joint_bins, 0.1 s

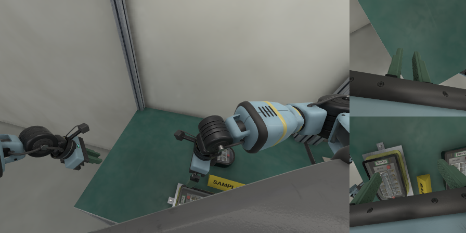R joints 82 48 -93 132 -115 77 26, 320 -144 148, 8 15 -99, 86 -51 -1, 109. L joints 103 48 -121 102 -85 37 -23, 466 198 119, 14 -40 -91, -95 -33 -1, 20. Torso joints 503. Base. Head -15 46. Camera 110 -21 650, 67 -18 -72, -26 -97 0

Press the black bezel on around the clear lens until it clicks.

done
